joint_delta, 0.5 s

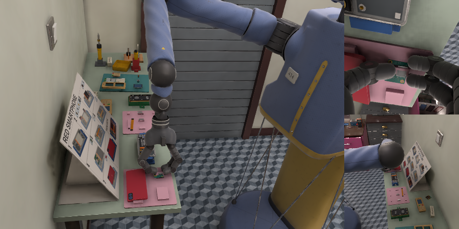R joints 107 30 -118 116 -49 2 1, 694 -8 13, 8 29 -95, -99 14 -4, 16, tips 0 -20 158, 15 18 160, -15 18 160. Torso joints 586. Camera 998 709 800, -35 -75 -56, -92 38 7

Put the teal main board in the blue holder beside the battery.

R500500500500500500500488t500507500i500493500m500493500
